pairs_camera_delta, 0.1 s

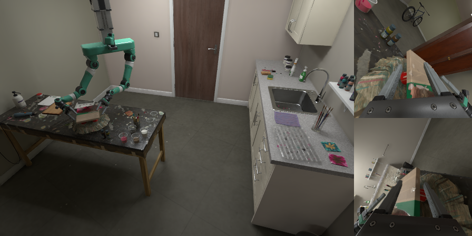R -967 -16 1844, 78 58 -23, -49 80 34, 59. L -755 -64 1906, -23 82 -53, -52 -56 -64, 59. Base. Camera 1225, -1 -81 -58

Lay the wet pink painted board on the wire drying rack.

R: position x=+20 y=+23 z=-1 rotation rx=+0.1 ry=+0.0 rz=+0.2 | L: position x=-7 y=+30 z=-9 rotation rx=+0.1 ry=+0.3 rz=+0.3 | base forward=+0 left=+0 turn_left=+0.0
